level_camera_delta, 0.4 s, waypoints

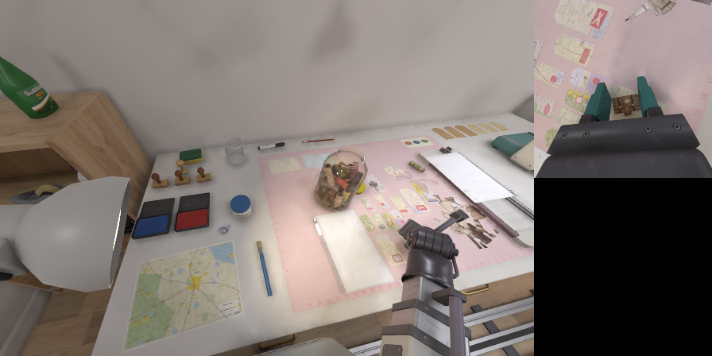R 475 537 242, 55 70 45, 64 0 -77, 43. Base. Camera 561, 0 75 67, 100 0 0

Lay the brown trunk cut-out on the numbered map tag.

R500500500500500500511 B500500500
